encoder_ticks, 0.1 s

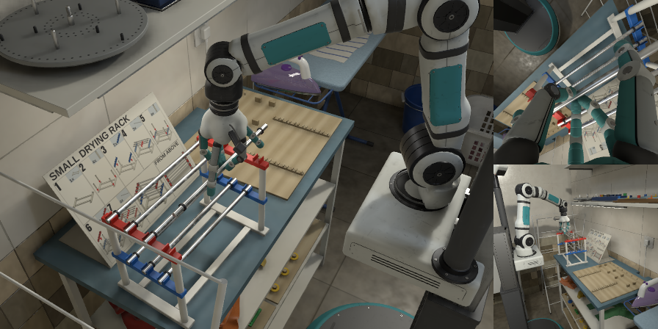R joints -30 5 108 1 65 32, 461 232 1188, 2 2 -100, 100 -5 2, 7, tips 0 -12 146, 90 -29 145, 7 9 145, -6 9 146, -100 -32 140. Torso joints 746. Base. Camera -2 918 1921, 38 -64 -67, -86 -51 0
1712,2100,3281,2055,2793,2417,7,0,-12,146,90,-29,145,7,9,145,-6,9,146,-100,-32,140,746,0,0,2048

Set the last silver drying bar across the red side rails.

1654,2141,3264,2054,2781,2475,0,0,6,134,91,-29,145,0,-2,137,4,-6,135,-100,-32,140,746,0,0,2048
